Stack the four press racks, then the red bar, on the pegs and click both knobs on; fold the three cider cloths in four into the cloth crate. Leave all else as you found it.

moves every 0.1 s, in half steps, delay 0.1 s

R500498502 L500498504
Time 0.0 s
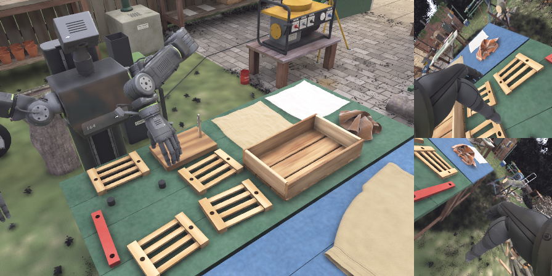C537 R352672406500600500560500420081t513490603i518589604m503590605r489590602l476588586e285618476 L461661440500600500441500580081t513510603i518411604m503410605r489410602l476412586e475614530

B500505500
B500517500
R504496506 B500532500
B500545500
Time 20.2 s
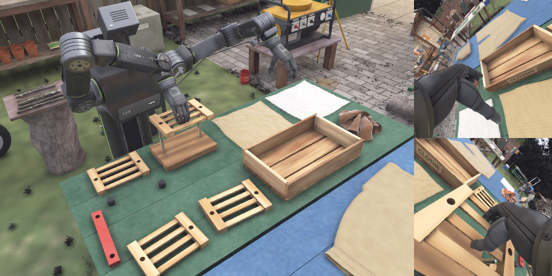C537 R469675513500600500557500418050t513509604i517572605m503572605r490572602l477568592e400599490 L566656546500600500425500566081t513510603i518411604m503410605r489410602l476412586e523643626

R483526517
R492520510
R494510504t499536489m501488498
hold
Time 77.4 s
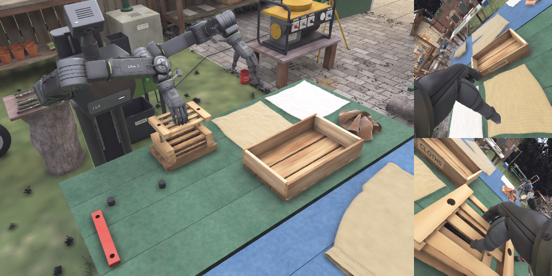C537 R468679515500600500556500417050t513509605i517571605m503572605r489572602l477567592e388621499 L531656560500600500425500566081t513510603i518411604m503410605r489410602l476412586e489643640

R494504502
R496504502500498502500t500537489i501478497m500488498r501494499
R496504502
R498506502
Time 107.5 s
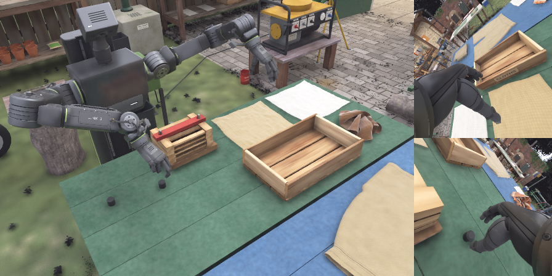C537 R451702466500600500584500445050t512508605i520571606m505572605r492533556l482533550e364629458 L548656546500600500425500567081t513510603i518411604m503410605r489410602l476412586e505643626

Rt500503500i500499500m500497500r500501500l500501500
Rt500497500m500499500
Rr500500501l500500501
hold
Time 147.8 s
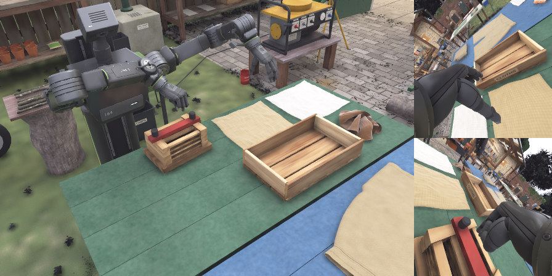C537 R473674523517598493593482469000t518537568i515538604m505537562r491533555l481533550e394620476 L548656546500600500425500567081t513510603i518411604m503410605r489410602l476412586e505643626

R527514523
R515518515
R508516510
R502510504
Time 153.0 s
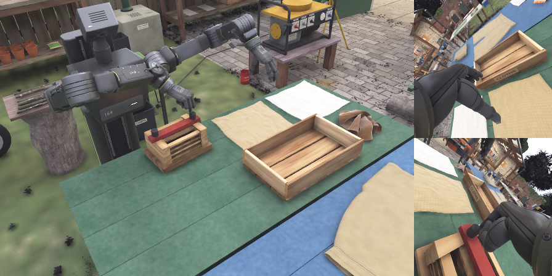C537 R477678526519598493593480470000t518537568i515539604m505537562r491533555l481533550e399623478 L548656546500600500425500567081t513510603i518411604m503410605r489410602l476412586e505643626

R498506500i500501500
R498506500
R498508500
Ri499503501
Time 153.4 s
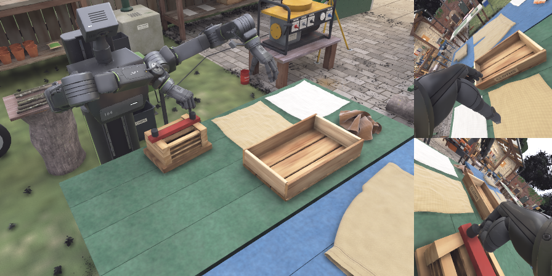C537 R477679526519598494593480470000t518537568i515538604m505537562r491533555l481533550e399624478 L547656546500600500425500567081t513510603i518411604m503410605r489410602l476412586e505643626

R496510502i499504501
R498512502
R498514500
Ri499506502
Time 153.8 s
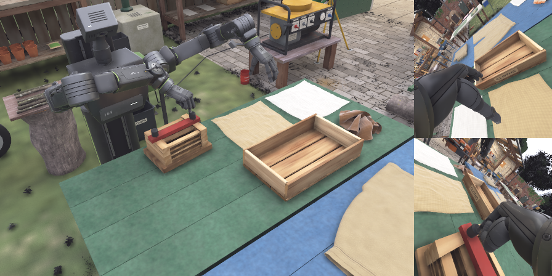C537 R477679526519598494593480469000t518537568i515538604m505537562r491533555l481533550e399624478 L547656546500600500425500567081t513510603i518411604m503410605r489410602l476412586e505643626

R498516500
hold
R500520500i499505501
hold
R500522500i499506502
R500522500i499504501
R500524500
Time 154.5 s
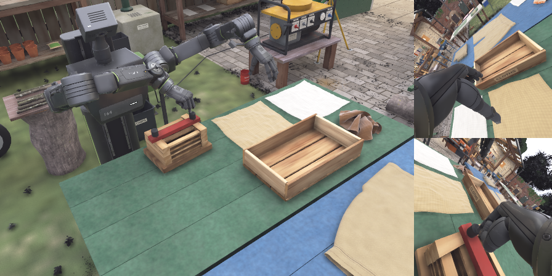C537 R477679526520598494593479469000t518537568i515538604m505537562r491533555l481533550e399624478 L547656546500600500425500567081t513510603i518411604m503410605r489410602l476412586e505643626

R500526500i499507502
R498528500i499505501
R498530502i499507502
R498532500
hold
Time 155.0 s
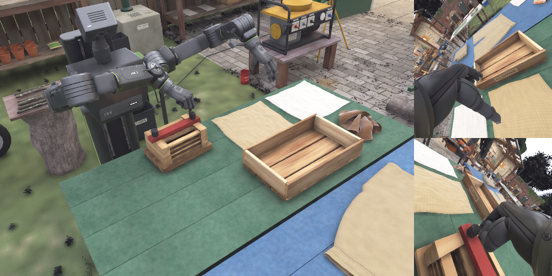C537 R477679526520598494593479469000t518537568i515539603m505537562r491533555l481533550e399624478 L547656546500600500425500567081t513510603i518411604m503410605r489410602l476412586e505643626

R498534500
hold
R500500500500500502500
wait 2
Ri499505502
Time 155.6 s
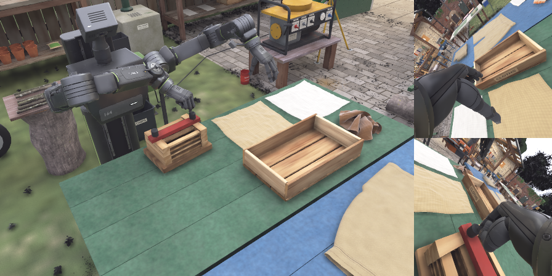C537 R477678526520598494593479469000t518537568i515540604m505537562r491533555l481533550e399624478 L548657546500600500425500567081t513510603i518411604m503410605r489410602l476412586e505643626

hold
hold
R498496500500500502500
R498488500 L498500500
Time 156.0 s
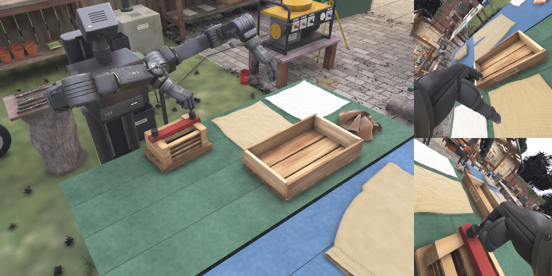C537 R477678526520598494593479469000t518537568i514542605m505537562r491533555l481533550e399624478 L547656546500600500425500567081t513510603i518411604m503410605r489410602l476412586e505643626

R498478500i500499500
R498472498i500497500
R500468496500502504500i501496499e494478510
R504466492502504508500e493470516
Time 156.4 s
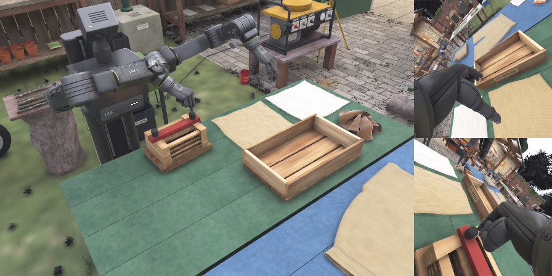C537 R477675526519598494593480469000t518537568i514543605m505537562r491533555l481533550e398622478 L548656546500600500425500567081t513510603i518411604m503410605r489410602l476412586e505643626

R511464486505508514500e495466524
R515464481507510520500e501476520
R519468475509510522500e505486516
R519472475509508520500e509490516
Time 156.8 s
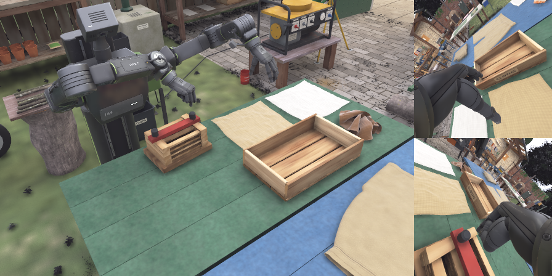C537 R479669523509600496593490465000t518537568i515539604m505537562r491533555l481533550e398617482 L548656546500600500425500567081t513510603i518411604m503410605r489410602l476412586e505643626

R517478477507506514500e509494514
R513482483504506510500
R507488488502504506500
hold
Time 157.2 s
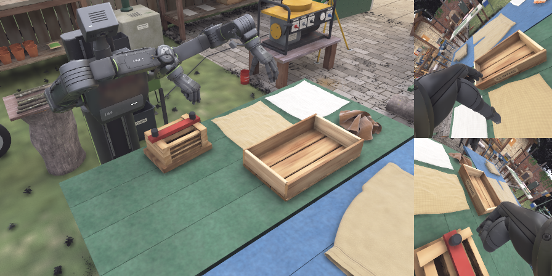C537 R482665519500600500592500461000t518537568i515539604m505537562r491533555l481533550e399616484 L548656546500600500425500567081t513510603i518411604m503410605r489410602l476412586e505643626

hold
hold
hold
Rt500501503i499507502m500500503r500500501
Rt498494524i498525504m499504518r500498511l501499505
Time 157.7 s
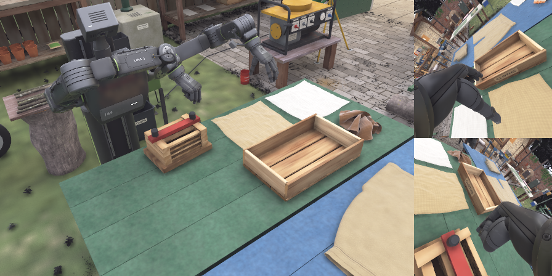C537 R482665519499600500592501460000t518537568i515539604m505537563r491533556l481533550e399616484 L548656546500600500425500567081t513510603i518411604m503410605r489410602l476412586e505643626

Rt496474536i499539502m498522536r499508532l500501523
Rt496458532i503543499m498543539r498539545l497521539
Rt497458515i502530497m499544525r498553535l494549533
Rt499475502i502514497m500531508l494551515
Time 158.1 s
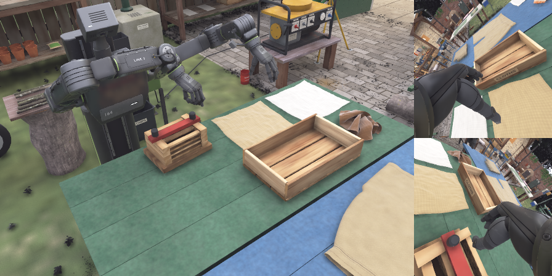C537 R482665519499600500592501460063t514502606i516582606m503572605r490562602l478550589e399616484 L548656546500600500425500567081t513510603i518411604m503410605r489410602l476412586e505643626

Rt499488498i502508498m500515500r500523501l498533499
Rm500509500r500510499l501514495
Rr500507499
Rm500503500
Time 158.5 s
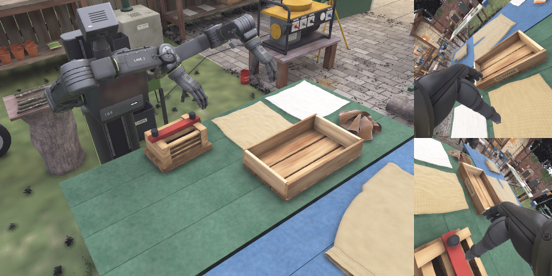C537 R482665519499600500592501460081t513490603i518589604m503589606r489588603l477585587e399616484 L548656546500600500425500567081t513510603i518411604m503410605r489410602l476412586e505643626

hold
Rl500501500
hold
Rl500501499
Rl499502499
hold
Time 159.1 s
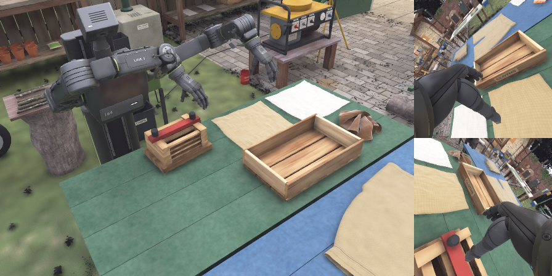C537 R482665519499600500592501460081t513490603i518589604m503590606r489590602l477586587e399616484 L548656546500600500425500567081t513510603i518411604m503410605r489410602l476412586e505643626

Rl499502499
hold
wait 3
B500502500
B499506500
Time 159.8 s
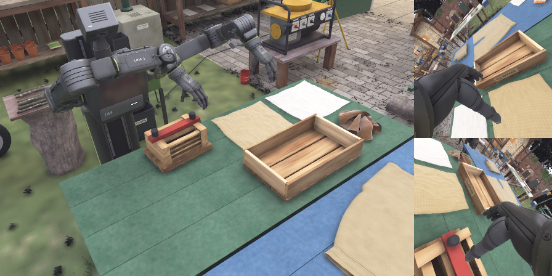C537 R482665519499600500592501460081t513490603i518589604m503590606r489590602l476588586e399616484 L548656546500600500425500567081t513510603i518411604m503410605r489410602l476412586e505643626

B499514500
B498521500
B498528500
R500500504 B497535500
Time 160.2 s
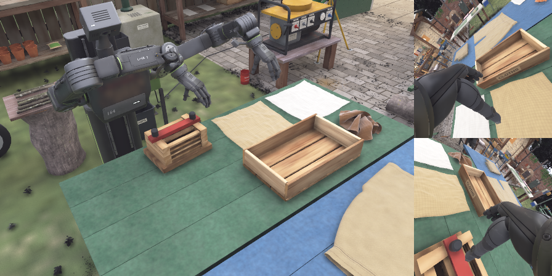C537 R487665523499600500592501460081t513490603i518589604m503590606r489590602l476588586e406616489 L552656550500600500425500567081t513510603i518411604m503410605r489410602l476412586e511643631

B496541500
B496546500
B496551500
B495555500
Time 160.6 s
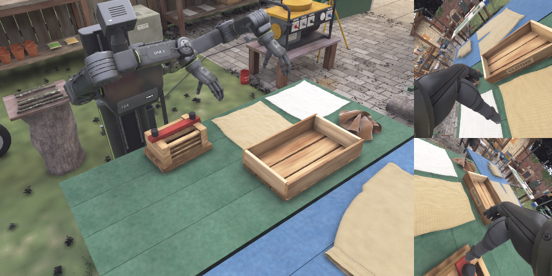C537 R501665536499600500592501460081t513490603i518589604m503590606r489590602l476588586e420616502 L566656563500600500425500567081t513510603i518411604m503410605r489410602l476412586e526643644

B495558500
B495560500
B495562500
B494562500
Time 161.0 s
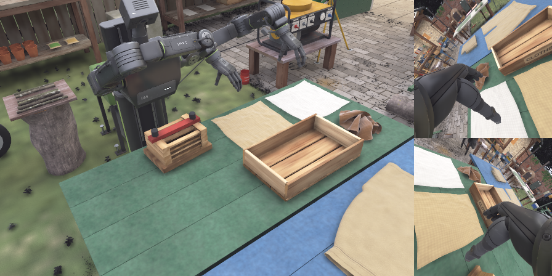C537 R520665553499600500592501460081t513490603i518589604m503590606r489590602l476588586e440616519 L586656579500600500425500567081t513510603i518411604m503410605r489410602l476412586e546643662

B494562500
B495561500
B495559500
B495556500
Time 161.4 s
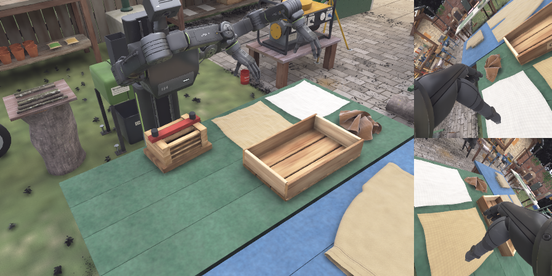C537 R540665571499600500592501460081t513490603i518589604m503590606r489590602l476588586e459616537 L606656597500600500425500567081t513510603i518411604m503410605r489410602l476412586e566643679

B495553500
B496548500
B496543500
B497537500
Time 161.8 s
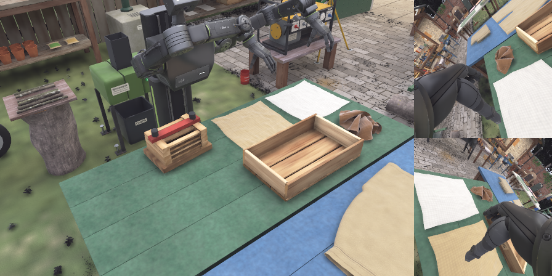C537 R557665585499600500592501460081t513490603i518589604m503590606r489590602l476588586e475616551 L623657612500600500425500567081t513510603i518411604m503410605r489410602l476412586e581643693

B498531500
B498524500
B498517500
B499509500
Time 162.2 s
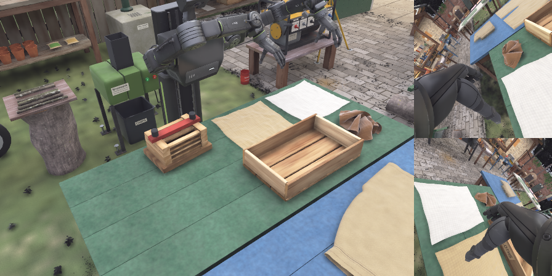C537 R567665593499600500592501460081t513490603i518589604m503590606r489590602l476588586e483616558 L632657620500600500425500567081t513510603i518411604m503410605r489410602l476412586e590643700

hold
hold
hold
hold
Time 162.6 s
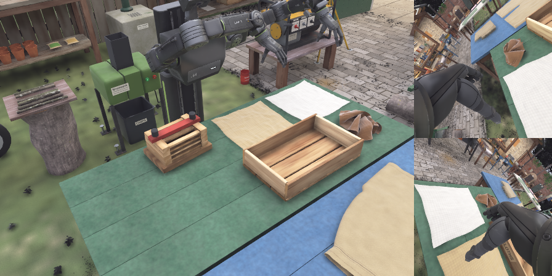C537 R567665594499600500592501460081t513490603i518589604m503590606r489590602l476588586e484616559 L632656621500600500425500567081t513510603i518411604m503410605r489410602l476412586e590643701

hold
hold
hold
hold
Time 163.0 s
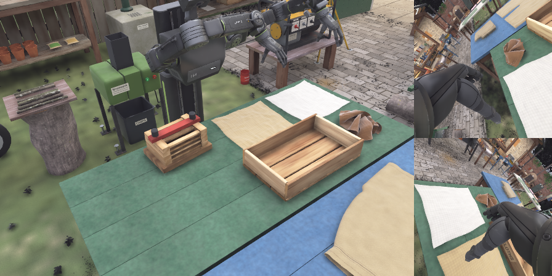C537 R567665594499600500592501460081t513490603i518589604m503590606r489590602l476588586e484616559 L633656621500600500425500567081t513510603i518411604m503410605r489410602l476412586e590643701

hold
hold
hold
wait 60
R483500483500504500500t500502501i500498501m500498500r500498500l500499501e484488497
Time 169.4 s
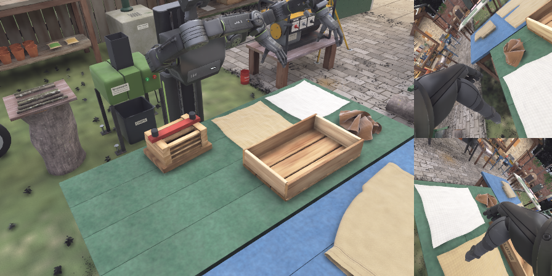C537 R567665594499600500592501460081t513490603i518589604m503590606r489590602l476588586e484616559 L633656621500600500425500567081t513510603i518411604m503410605r489410602l476412586e590643701

R468500462500510500500t500504501i500496501r500497500l500498501e464476490
R449500435500518498500t500507502i500495502m500499500r500496500l500497502e445474475
R436500419500522498500t500518503i500491502m500497500r500494500l500496502e434482463
R428502410500524498500t500503500i500496500m500496500r500496500l500499501e428492457
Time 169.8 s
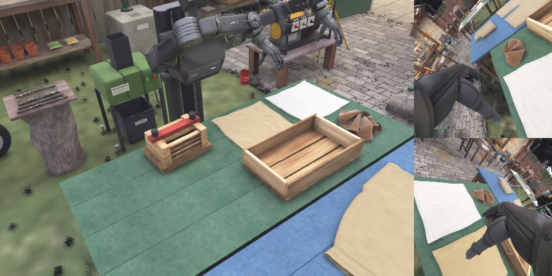C537 R561665585500600500588500452076t513498606i518584606m503588606r489585602l476585587e476612555 L633656621500600500425500567081t513510603i518411604m503410605r489410602l476412586e590643701

R426506408500526500500t500500499i500497500m500496500r500495500l501498501e426498456
R426508412500526500500t500497498i500499499m500496500r500496500e428502461
R428510416500526500500t500501499i500497499m500496499r500495500l501497501e427496470
R428512420500526500500t500504500m500496500r500496500l500497502e429494477
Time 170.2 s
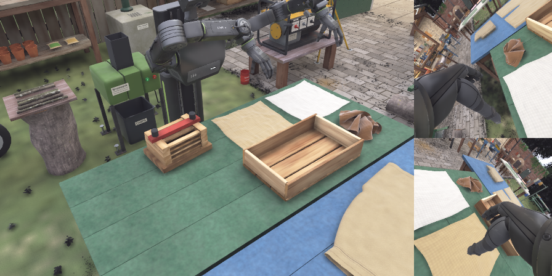C537 R548667570501600500580500440068t513500604i518579605m503582605r490580602l477583589e462612548 L633656621500600500425500567081t513510603i518411604m503410605r489410602l476412586e590643701

R428514424500526500500t500504500i500496500m500495500r500496500
R427520426500524502500m500495500l500498501
R429528429500524502500t500511500i500493500m500497500r500497500l500495502
R431542431500522502500t501530496i500483499m500492499l500496502
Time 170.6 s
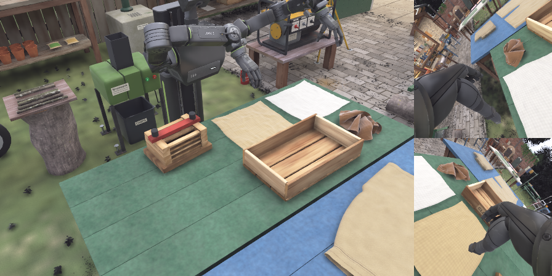C537 R536670556501600500570500428058t513505605i517574605m503577605r490576602l477579590e450613543 L633656621500600500425500567081t513510603i518411604m503410605r489410602l476412586e590643701

R433554435500522500500t500501500i500499500m500496500r500498500l500496501e449524476
R433568439498522500500
R435576441498522500500t499488501i500504500m500497500r500496500l500497500
R440576449500520502500t500493500i500502500m500500501r500499500l499502499
